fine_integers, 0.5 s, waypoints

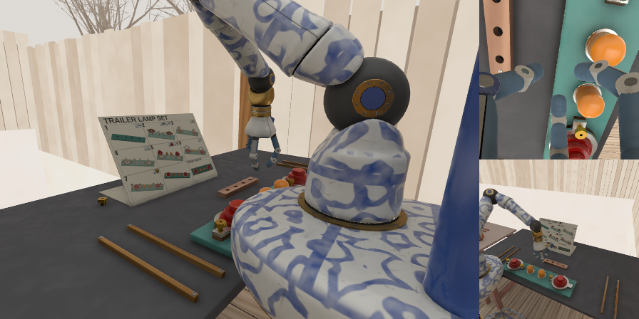R 367 -264 125, 3 -13 -99, -93 37 -7, 37, tips 0 -26 147, 22 13 146, -23 13 146. Base. Camera 0 419 319, 53 -82 -23, -83 -55 3
36687,-26426,12460,17245,-25595,1887,3650,0,-2643,14682,2246,1310,14634,-2297,1283,14641,0,0,0

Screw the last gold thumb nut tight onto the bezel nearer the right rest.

45611,-12874,12808,24623,-18020,2174,3613,0,-2604,14681,2220,1298,14709,-2219,1240,14632,-5,1,-1
